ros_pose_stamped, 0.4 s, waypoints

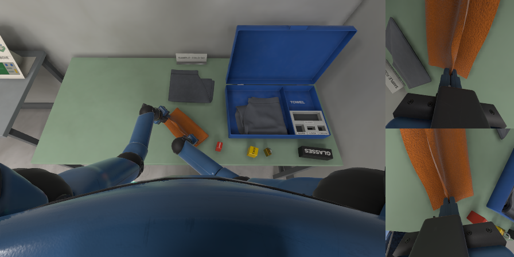R 418 -5 47, 39 -27 -88, 58 -67 46, 3. L 583 154 48, 39 -27 -88, -58 67 -46, 6. Base. Head 0 66. Camera 90 0 967, 41 0 -91, 0 -100 0
right_pose: {position: {x: 0.4184, y: -0.0048, z: 0.0472}, orientation: {x: 0.904, y: 0.351, z: 0.135, w: 0.203}}
right_gripper: {position: 0.0027}
left_pose: {position: {x: 0.5827, y: 0.1538, z: 0.0478}, orientation: {x: -0.351, y: 0.904, z: -0.203, w: 0.134}}
left_gripper: {position: 0.0062}
base: {forward: 0.0000, left: 0.0000, turn_left: 0.000}
head: {pan: 0.000, tilt: 1.148}

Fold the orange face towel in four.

right_pose: {position: {x: 0.4101, y: 0.0047, z: 0.0302}, orientation: {x: 0.901, y: 0.353, z: 0.129, w: 0.218}}
right_gripper: {position: 0.0000}
left_pose: {position: {x: 0.5747, y: 0.1634, z: 0.0307}, orientation: {x: -0.353, y: 0.900, z: -0.220, w: 0.131}}
left_gripper: {position: 0.0073}
base: {forward: -0.0001, left: -0.0002, turn_left: 0.000}
head: {pan: 0.002, tilt: 1.146}
